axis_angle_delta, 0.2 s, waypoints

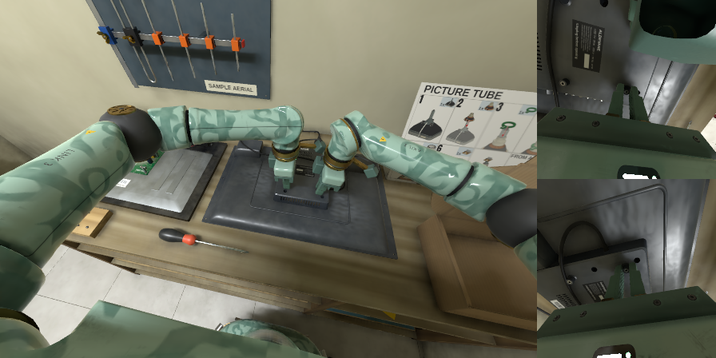R 536 -69 783, -1 10 -99, -100 -1 1, 11. L 536 29 787, 0 -10 -100, -100 -1 0, 11. Base. Head 11 53. Camera 184 15 1262, 59 12 -80, 20 -98 0

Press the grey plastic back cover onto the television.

right position: -0.1 0.0 0.8; rotation: 0.58 -0.64 -0.50 0.5; gripper: 0.0
left position: 0.0 0.0 1.0; rotation: 0.38 -0.21 -0.90 0.5; gripper: 0.0
base: 0.0 0.0 0.0
